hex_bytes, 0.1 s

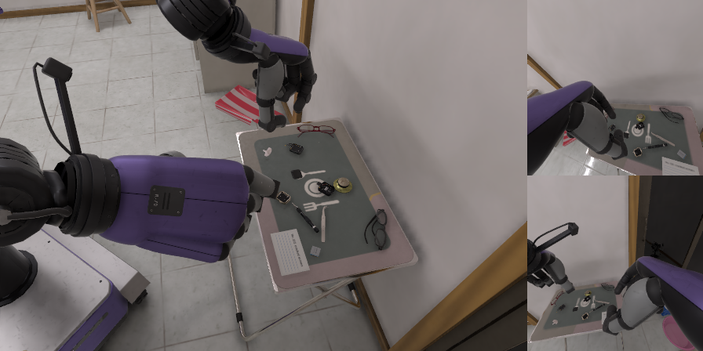R -60 468 376, 14 77 62, 98 -2 -20, 19, tips 29 50 196, 29 115 198, 11 76 130, -17 70 115, -38 68 104. L 60 522 619, 17 98 -12, -65 2 -76, 19, tips 29 -50 196, 29 -115 198, 11 -76 130, -17 -70 116, -37 -68 105. Camera 844, 0 76 65, 100 0 0

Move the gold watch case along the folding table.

7AE7F9857800800800E288008008008008008008008008008008008008008008007EB80687C800800800E2E800800800800800800800800800800800800800800800
